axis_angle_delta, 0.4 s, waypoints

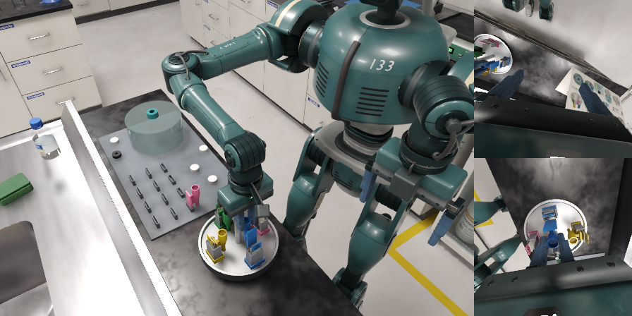R 424 -16 141, 0 0 -100, 99 -16 0, 21. L 334 249 325, 0 0 -100, 0 100 0, 110. Base. Camera 771 355 797, -49 -55 -67, -73 68 -3

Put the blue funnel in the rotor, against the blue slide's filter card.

right position: 0.1 0.6 -0.5; rotation: 0.24 -0.70 -0.67 0.7; gripper: 0.0
left position: 0.0 0.0 0.0
base: 0.0 0.0 0.0
